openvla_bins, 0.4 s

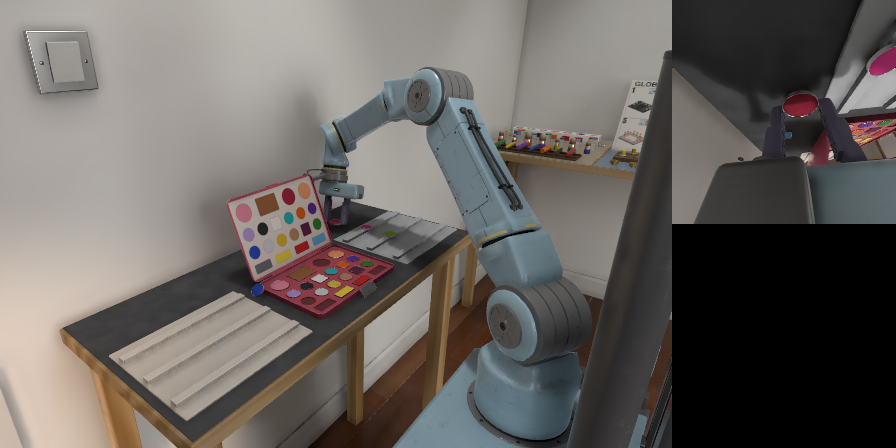R -16 -17 1110, -11 99 12, 86 16 -48, 35. Camera 441, -1 -92 -38

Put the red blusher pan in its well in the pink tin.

163 133 83 151 65 107 114
